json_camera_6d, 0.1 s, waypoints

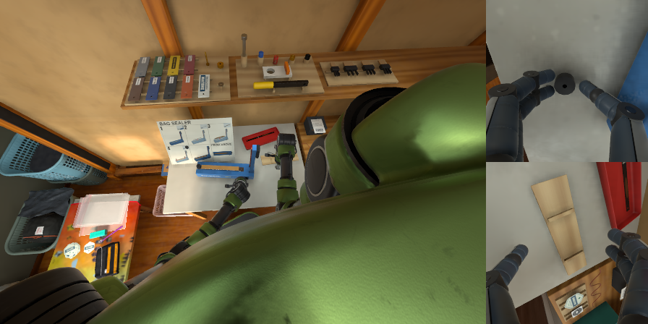R 206 -29 979, 4 -1 100, 4 -100 -2, 102, tips 0 -60 145, 12 59 147, -12 58 147. L -13 173 986, 0 41 91, 2 -91 41, 31, tips 0 25 145, 12 -23 146, -12 -23 146. Base. Head -27 66. Camera 997, 0 -41 -91
{"right": {"position": [0.206, -0.029, 0.979], "rotation": [-0.998, -0.042, 0.039, 0.041, -0.999, -0.016], "gripper": 0.102, "thumb": [0.000, -0.060, 0.145], "index": [0.012, 0.059, 0.147], "middle": [-0.012, 0.058, 0.147]}, "left": {"position": [-0.013, 0.173, 0.986], "rotation": [-1.000, -0.017, 0.007, 0.019, -0.911, 0.411], "gripper": 0.031, "thumb": [0.000, 0.025, 0.145], "index": [0.012, -0.023, 0.146], "middle": [-0.012, -0.023, 0.146]}, "base": [0.000, 0.000, 0.000], "head": [-0.477, 1.152]}

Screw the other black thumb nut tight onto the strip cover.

{"right": {"position": [0.206, -0.029, 0.979], "rotation": [-0.998, -0.042, 0.039, 0.041, -0.999, -0.017], "gripper": 0.103, "thumb": [0.000, -0.060, 0.145], "index": [0.012, 0.059, 0.147], "middle": [-0.012, 0.058, 0.147]}, "left": {"position": [-0.013, 0.173, 0.986], "rotation": [-1.000, -0.025, 0.011, 0.028, -0.916, 0.401], "gripper": 0.031, "thumb": [0.000, 0.023, 0.145], "index": [0.012, -0.023, 0.146], "middle": [-0.012, -0.022, 0.146]}, "base": [0.000, 0.000, 0.000], "head": [-0.477, 1.152]}
